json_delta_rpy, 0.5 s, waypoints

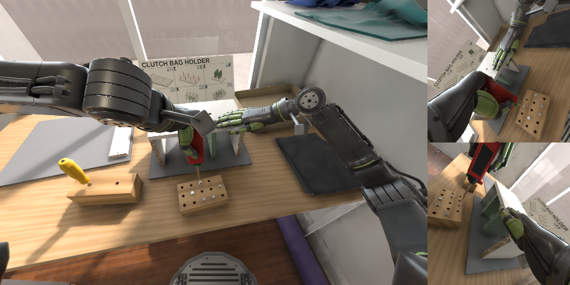R 480 -102 136, 7 23 -97, 22 95 24, 31, tips 55 104 74, 27 144 97, 4 155 100, -18 145 97, -40 123 85. L 360 53 231, 1 -1 -100, -91 41 -1, 30, tips 36 -25 122, 17 -74 125, 4 -66 124, -12 -64 121, -27 -68 109. Base. Head 0 47. Camera 98 0 525, 68 0 -73, 0 -100 0

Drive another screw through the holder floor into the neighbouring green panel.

{"right": {"position": {"x": -3.6, "y": -3.9, "z": -22.6}, "rotation": {"roll": -6.4, "pitch": 3.0, "yaw": 0.3}, "grip": 0.16, "thumb": {"thumb_x": 0.1, "thumb_y": 0.0, "thumb_z": 0.0}, "index": {"index_x": -1.1, "index_y": -11.2, "index_z": 10.0}, "middle": {"middle_x": 2.0, "middle_y": -30.0, "middle_z": 24.0}, "ring": {"ring_x": 0.0, "ring_y": -3.1, "ring_z": 3.6}}, "left": {"position": {"x": 4.1, "y": -2.5, "z": -0.3}, "rotation": {"roll": 0.0, "pitch": 0.1, "yaw": 0.0}, "grip": 0.16, "thumb": {"thumb_x": -3.5, "thumb_y": -27.9, "thumb_z": -9.9}, "index": {"index_x": 1.8, "index_y": 18.7, "index_z": -5.0}, "middle": {"middle_x": 0.7, "middle_y": 6.0, "middle_z": -2.5}, "ring": {"ring_x": 0.0, "ring_y": 1.0, "ring_z": 0.0}, "little": {"little_x": 0.1, "little_y": 0.1, "little_z": 0.0}}, "base": {"forward": 0.0, "left": 0.1, "turn_left": 0.0}, "head": {"pan": -0.1, "tilt": -0.1}}
